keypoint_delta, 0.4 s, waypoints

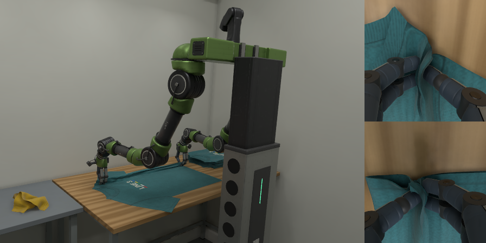R 28 626 2039, 2 100 -1, 73 -2 -68, 0, tips 0 -12 144, 12 5 146, -12 4 145. L -421 625 1630, 1 100 -1, -60 1 80, 1, tips 0 5 146, 12 -14 147, -12 -14 146. Base. Camera 1449, 1 16 99, 100 -5 0

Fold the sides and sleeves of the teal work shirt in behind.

R513472489498500500498500500t500528483i500478487m500478488 L511472487503500496497500503t500467477i500526486m500525487 B500500500
